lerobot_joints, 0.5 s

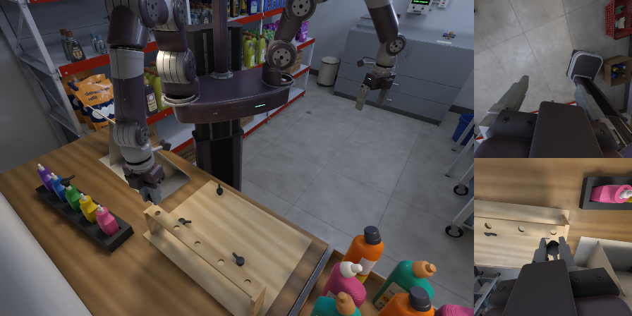R joints 32 10 55 94 2 21 9, 332 -351 199, 1 1 -100, -68 -73 -2, 24. L joints 60 15 27 103 0 36 -60, 239 499 295, 0 0 -100, 0 -100 0, 94. Torso joints 906. Base. Camera 889 -309 762, -72 29 -64, 36 93 1
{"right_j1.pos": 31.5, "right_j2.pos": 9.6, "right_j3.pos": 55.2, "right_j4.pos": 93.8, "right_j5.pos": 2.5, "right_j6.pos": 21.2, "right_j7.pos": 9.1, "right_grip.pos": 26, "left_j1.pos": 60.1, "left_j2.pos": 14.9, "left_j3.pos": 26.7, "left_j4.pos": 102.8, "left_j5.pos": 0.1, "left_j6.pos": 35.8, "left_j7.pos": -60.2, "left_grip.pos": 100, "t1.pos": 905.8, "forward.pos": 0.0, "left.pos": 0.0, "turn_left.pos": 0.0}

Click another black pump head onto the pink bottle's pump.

{"right_j1.pos": 53.9, "right_j2.pos": 15.1, "right_j3.pos": 48.7, "right_j4.pos": 86.4, "right_j5.pos": -0.4, "right_j6.pos": 29.9, "right_j7.pos": -0.3, "right_grip.pos": 0, "left_j1.pos": 60.1, "left_j2.pos": 14.9, "left_j3.pos": 26.7, "left_j4.pos": 102.8, "left_j5.pos": 0.0, "left_j6.pos": 35.7, "left_j7.pos": -60.1, "left_grip.pos": 100, "t1.pos": 905.7, "forward.pos": 0.1, "left.pos": 0.1, "turn_left.pos": 0.0}
